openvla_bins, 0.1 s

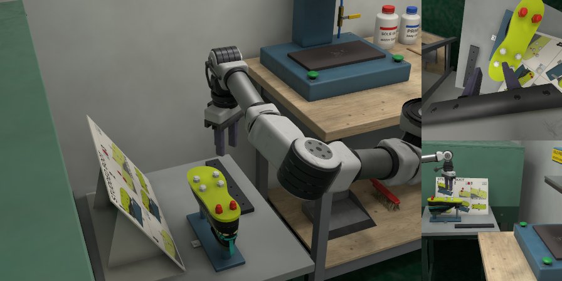R 39 14 1289, 3 85 52, -61 43 -67, 42. Base. Camera 1717, -3 -86 -51

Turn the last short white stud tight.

135 125 123 128 128 128 154 128 128 128
